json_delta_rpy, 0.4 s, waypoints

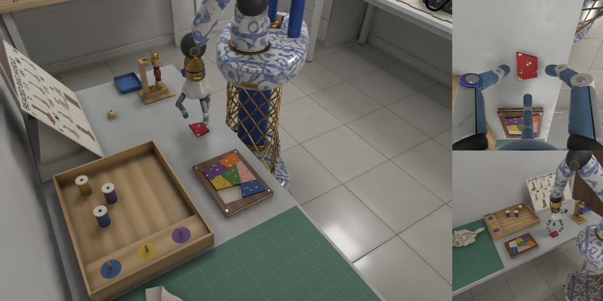R 386 -101 67, -1 1 -100, -23 97 1, 68, tips 0 -42 147, 36 21 147, -36 21 147. Base. Camera 1263 219 808, -69 -18 -70, -25 97 0

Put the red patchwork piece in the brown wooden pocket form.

{"arm": {"position": {"x": 2.0, "y": 1.8, "z": -54.7}, "rotation": {"roll": -0.3, "pitch": 0.4, "yaw": 0.1}, "thumb": {"thumb_x": 0.0, "thumb_y": -0.1, "thumb_z": 0.0}, "index": {"index_x": 0.1, "index_y": 0.1, "index_z": 0.0}, "middle": {"middle_x": -0.2, "middle_y": 0.1, "middle_z": 0.0}}, "base": {"forward": 0.1, "left": 0.0, "turn_left": 0.0}}
